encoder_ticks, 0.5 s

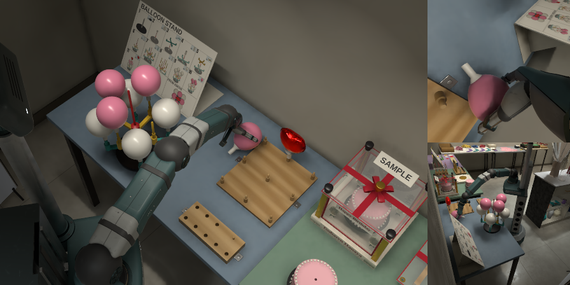R joints -49 73 51 21 -78, 580 557 63, 67 -12 -73, -28 87 -41, 96, tips 15 -13 123, 22 105 124, 4 107 126. Torso joints 637. Base. Camera 243 -533 1597, 11 57 -82, 98 -18 1
1488,2883,2634,2288,1160,96,15,-13,123,22,105,124,4,107,126,637,0,0,2048

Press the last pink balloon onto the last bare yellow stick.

1490,2900,2616,2289,1158,96,15,-12,123,22,106,124,4,107,126,637,0,0,2048
